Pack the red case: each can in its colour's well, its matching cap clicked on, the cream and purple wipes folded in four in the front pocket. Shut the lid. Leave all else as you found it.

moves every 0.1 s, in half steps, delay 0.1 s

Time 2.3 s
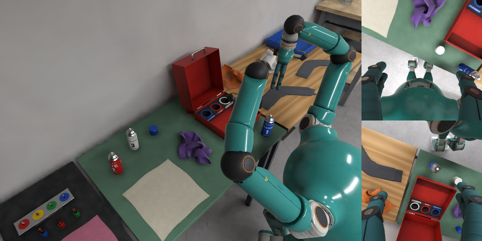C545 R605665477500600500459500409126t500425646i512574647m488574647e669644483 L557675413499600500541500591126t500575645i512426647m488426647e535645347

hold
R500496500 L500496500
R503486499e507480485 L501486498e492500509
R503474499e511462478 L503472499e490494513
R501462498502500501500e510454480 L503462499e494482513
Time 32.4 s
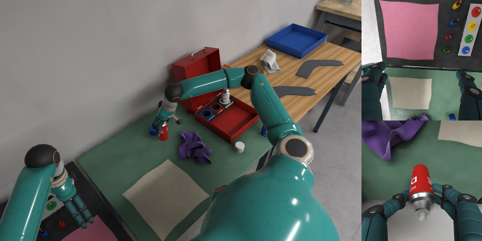C545 R475702444473594521437499422037t500472645i512525646m488525647e565641443 L415681338500600500431500573126t500575645i512426647m488426647e426630264

R581488559500518500500
R583488560500520500500
R584492558499520497500
R583490560499520497500
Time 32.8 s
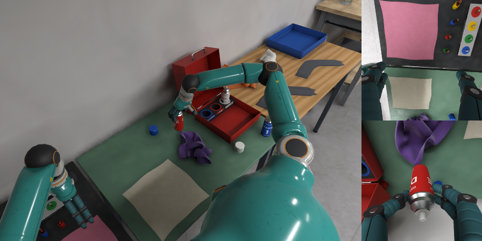C545 R493700458476594525426499432037t500472645i512525646m488525647e583639445 L414681338500600500431500573126t500575645i512426647m488426647e426630264

R581490559500520500500
R582492562500520500500
R579494567501520498500
R574496571501520498500e545496488
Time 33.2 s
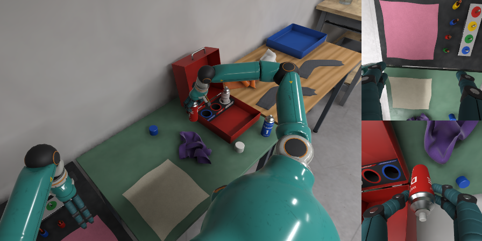C545 R511698472480594528417499444037t500472645i512525646m488525647e597639443 L414681338500600500431500573126t500575645i512426647m488426647e426630264

R573498573500520500500
R571496572500518500500
R572496570501518498500
R570498566501518498500
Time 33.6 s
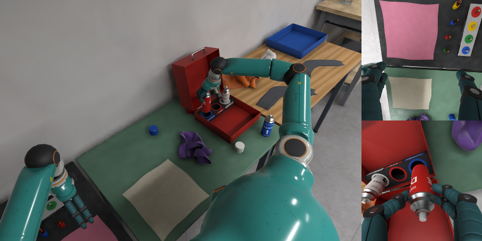C545 R527698488485594530410499457037t500472645i512525646m488525647e606639441 L414681338500600500431500573126t500575645i512426647m488426647e426630264

R555496555502516501500
R539498540502512501500
R521498520501506498500
hold
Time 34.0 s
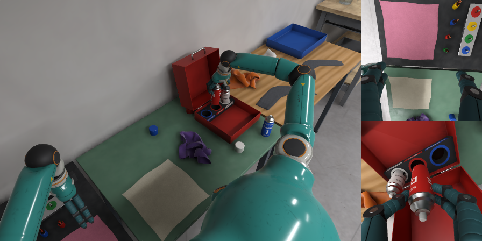C545 R540697500488594532405499468037t500472645i512525646m488525647e610640440 L415681338500600500431500573126t500575645i512426647m488426647e426630264

R500498500
Rt500522493i500482494m500481493
R500502500
R499514502499500502500
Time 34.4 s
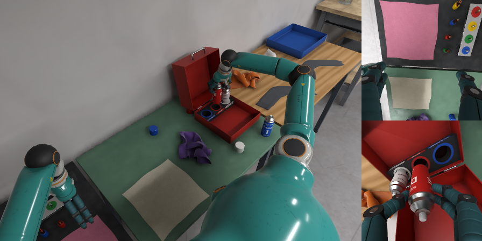C545 R540697501489594532405500468037t500472645i512525646m488525647e610640440 L414681338500600500431500573126t500575645i512426647m488426647e426630264

R498528503495500504500
R499532502
R499528502499500502500
R500526500499500502500
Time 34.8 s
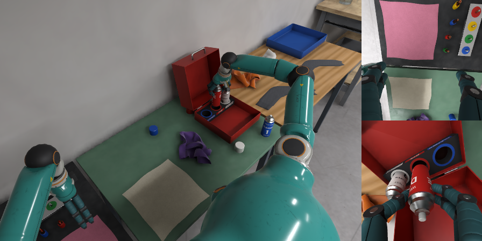C545 R540702502488595530405498468037t500471645i512525646m488524647e609642441 L414681338500600500431500573126t500575645i512426647m488426647e426630264

R500524500
R500528500
R500534500e494500501
R500536500e493500503
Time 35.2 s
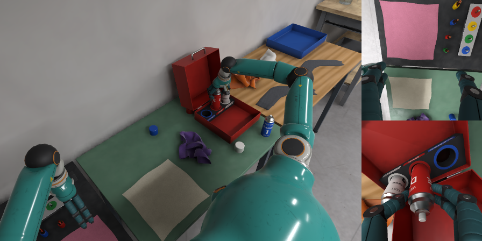C545 R540709502487595530405497469037t500471645i512525646m488524647e609643441 L415681338500600500431500573126t500575645i512426647m488426647e426630264

R498530499e495508504
R501520498
R500506500
hold
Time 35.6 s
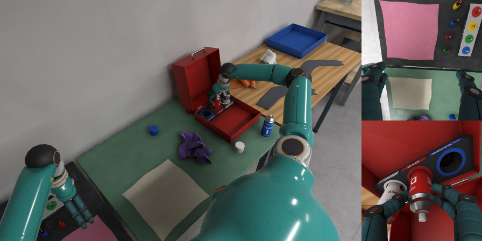C545 R540715501487595530405497468037t500471645i512525646m488524646e608644442 L415681338500600500431500573126t500575645i512426647m488426647e426631264

hold
Rt500518495i500487496m500486495
Rt500506499i500496499m500495499
Rt500499500i500501500m500501500
Rt500498500i500502500m500502500
Rt500497500i500503500m500503500
Rt500496500i500504500m500504500
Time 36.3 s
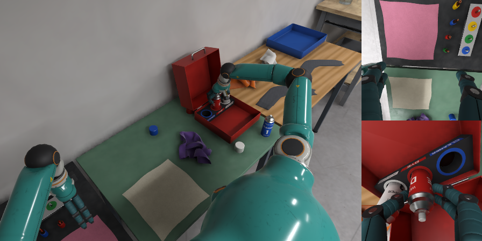C545 R540715502487595530405497468041t500469645i512527646m488526647e608644442 L414681338500600500431500573126t500575645i512426647m488426647e426631264

Rt500488500i500513500m500514500
Rt500481500i500520500m500521500
Rt500486500
Rt500492500
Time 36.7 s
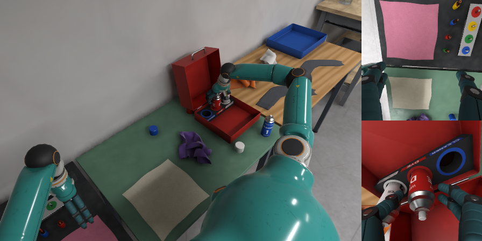C545 R540715502487595530405497468071t500454646i512542647m488542647e608644442 L414681338500600500431500573126t500575645i512426647m488426647e426631264

hold
Ri500502500
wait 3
Re503508502
Re507520504
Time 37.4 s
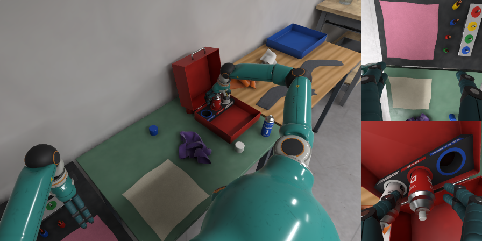C545 R540715502487595530405497469082t500450646i512549646m488548647e608644442 L414681338500600500431500573126t500575645i512426647m488426647e426631264

Re507524504
Re505526503 Le497506501
Re506526501
Re505526503 Le503492499
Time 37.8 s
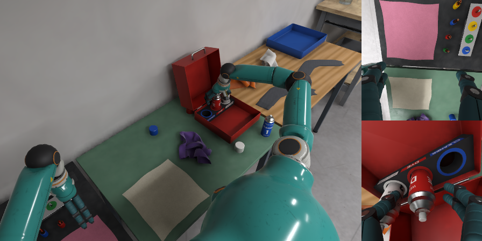C545 R540715501487595529405497468082t500450646i512549646m488548647e610649442 L415681338500600500431500573126t500575645i512426647m488426647e426631264

Re502532504
Re503526502
R498502499e501530503
Re501532503
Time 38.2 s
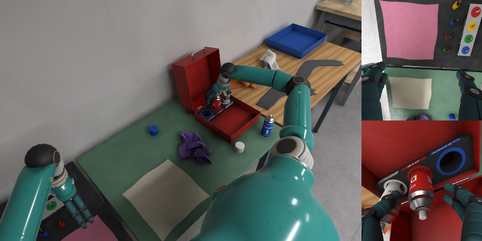C545 R540715502487595529405496469082t500450646i512549646m488549647e611655443 L415681338500600500431500573126t500575645i512426647m488426647e426630264

Re502532501
R500502500e499536502
Re496536502
Re494542501
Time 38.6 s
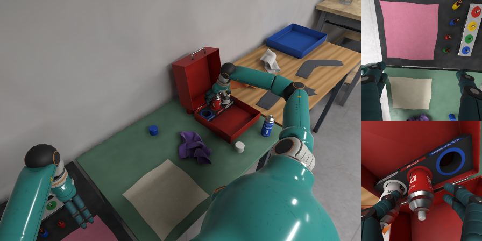C545 R540715502486595530405496469082t500450646i512549646m488549647e611663443 L414681338500600500431500573126t500575645i512426647m488426647e426630264

R498500499501500498500e493544500
Re491544499
Re488548500
R499500502e488548497
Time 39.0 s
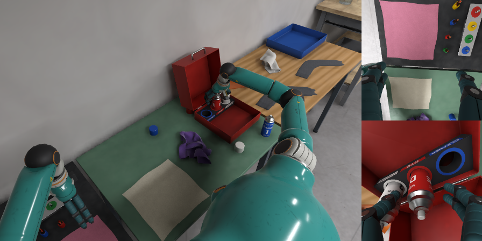C545 R540715501487595530405497469082t500450646i512549646m488549647e610672443 L414681338500600500431500573126t500575645i512426647m488426647e426630264

Re483548497
Re479548496
Re475550494
Re471548494
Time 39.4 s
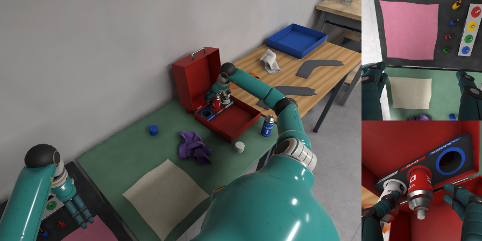C545 R540715502487595530405496469082t500450646i512549646m488549647e605686442 L415681338500600500431500573126t500575645i512426647m488426647e426630264

R498500499e469546493
R498494499e468538495
R500472500e474514500
R500446500e480484509
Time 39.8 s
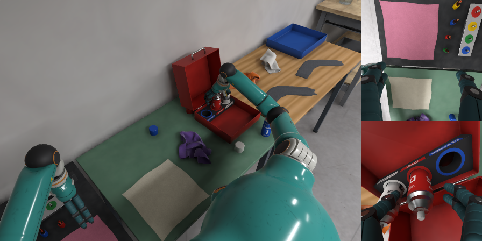C545 R540715502487595530405496469082t500450646i512549646m488549647e600693441 L414681338500600500431500573126t500575645i512426647m488426647e426630264

R500424500
R511422490
R538446469500502500500
R561472451500504500500
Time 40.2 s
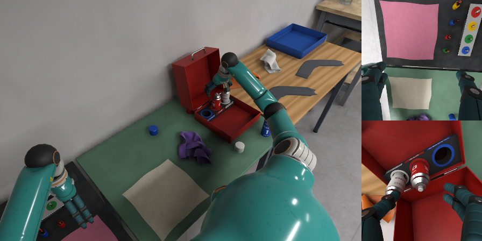C545 R541700501487594530405497469082t500450646i512549646m488549647e597687443 L414681338500600500431500573126t500575645i512426647m488426647e426630264

R573490442501504498500
R576500437499504497500e589504470
R577504435498504499500e595496464
R576502437498504499500e592496458
